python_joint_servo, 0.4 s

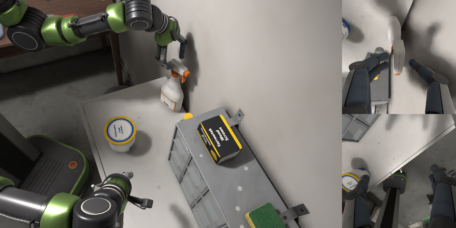R joints -7 34 65 43 -97 91, 659 -69 1082, 4 6 -100, 20 -98 -5, 126, tips 0 -75 146, 12 74 147, -12 74 147. L joints 18 14 100 -24 -68 -129, 622 420 1127, 33 -1 -94, 44 89 15, 43, tips 0 30 145, 12 -29 147, -12 -29 147. Torso joints 837. Camera 766 -168 1778, -11 50 -86, 93 35 9
right.servo_j([-0.117, 0.590, 1.134, 0.758, -1.698, 1.582])
right.gripper.move(0.126)
right.move_thumb(0.000, -0.075, 0.146)
right.move_index(0.012, 0.074, 0.147)
right.move_middle(-0.012, 0.074, 0.147)
left.servo_j([0.306, 0.240, 1.751, -0.419, -1.193, -2.252])
left.gripper.move(0.043)
left.move_thumb(0.000, 0.030, 0.145)
left.move_index(0.012, -0.029, 0.147)
left.move_middle(-0.012, -0.029, 0.147)
torso.move(0.837)

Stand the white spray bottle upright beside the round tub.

right.servo_j([-0.117, 0.589, 1.136, 0.758, -1.698, 1.583])
left.servo_j([0.300, 0.236, 1.700, -0.438, -1.137, -2.219])
left.gripper.move(0.028)
left.move_thumb(0.000, 0.022, 0.145)
left.move_index(0.012, -0.021, 0.147)
left.move_middle(-0.012, -0.021, 0.147)
